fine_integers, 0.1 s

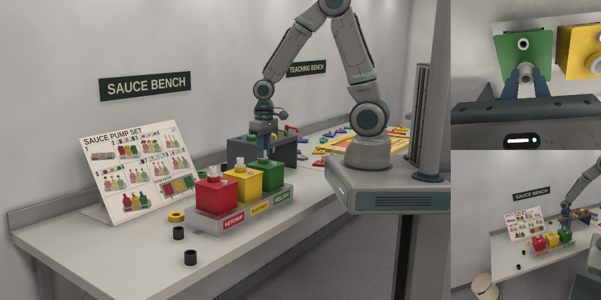R 394 -88 177, 0 0 -100, 65 76 0, 23. Base. Camera 508 1374 564, 1 -97 -25, -100 -1 -1
39424,-8825,17745,10900,29457,-12,2307,0,0,0

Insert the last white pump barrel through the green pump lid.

39425,-8821,17738,10897,29442,-7,4608,-1,0,-1
